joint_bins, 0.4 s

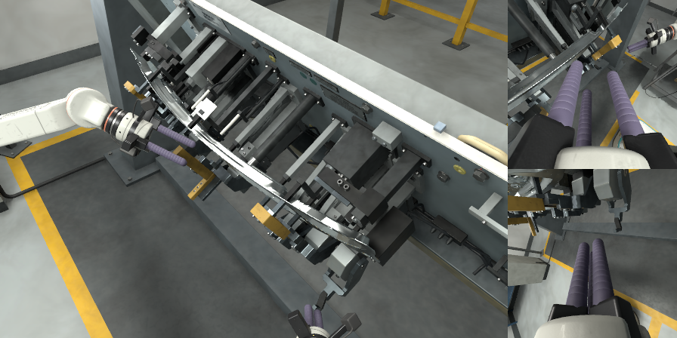R joints 113 62 64 111 89 27 -9, 697 -148 1014, 59 61 -53, 74 -67 7, 9. L joints 131 76 65 106 123 49 -28, 655 259 1197, 56 -73 -39, -66 -68 31, 46. Torso joints 677. Camera 361 -378 1800, 45 57 -69, 79 -61 0

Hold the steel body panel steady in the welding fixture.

89 110 133 90 157 102 92 1 127 105 128 110 129 142 125 101 128
